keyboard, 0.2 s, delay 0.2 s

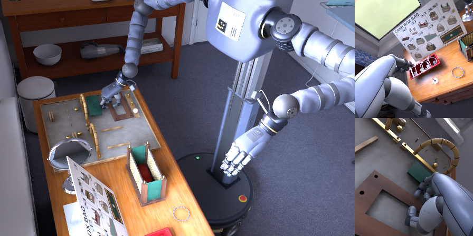R -220 1197 1380, 0 100 1, -91 0 -42, 10, tips 17 29 106, 18 64 108, 6 44 65, -10 40 58, -22 40 53. L 270 839 760, 0 100 0, 86 0 50, 96, tips 15 12 123, 21 -106 124, 4 -106 125, -13 -107 122, -28 -104 102. Base. Camera 1202, 6 67 74, 100 -9 0

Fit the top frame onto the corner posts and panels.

R> r4 x10
